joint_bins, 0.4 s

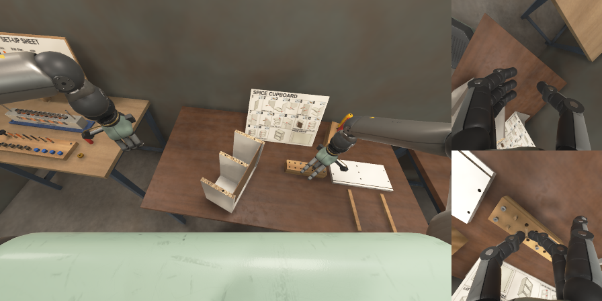R joints 80 53 -124 72 -47 5 -11, 512 -468 99, 1 -1 -100, -57 82 -1, 3, tips 0 -12 145, 23 84 143, 0 9 147, -23 84 143. L joints 119 62 -125 121 -71 -8 -8, 497 350 357, 24 8 -97, 87 43 25, 34, tips 0 26 145, 23 -25 147, 0 -25 147, -23 -25 146. Torso joints 921. Base. Head 0 57. Camera 125 0 854, 54 0 -84, 0 -100 0

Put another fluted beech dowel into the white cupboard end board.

142 138 130 144 115 124 129 0 128 128 128 128 128 128 128 128 128 128 128 128 128 128 128 128 128 128 128 69 128 128 128 128 128 128 128 128 128 128 128 128 128 128 128 128 128 128
